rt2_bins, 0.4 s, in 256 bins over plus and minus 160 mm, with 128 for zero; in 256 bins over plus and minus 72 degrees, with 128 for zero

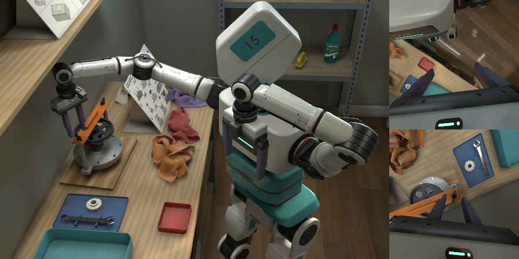R 513 -555 278, -1 0 -100, 98 19 -1, 47. L 272 139 447, 0 0 -100, 0 100 0, 128. Base. Camera 951 866 1330, -46 -65 -61, -80 60 -4

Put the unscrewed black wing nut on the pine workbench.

0 128 128 125 127 127 125 161 128 128 128 128 128 128 0 128 128 128
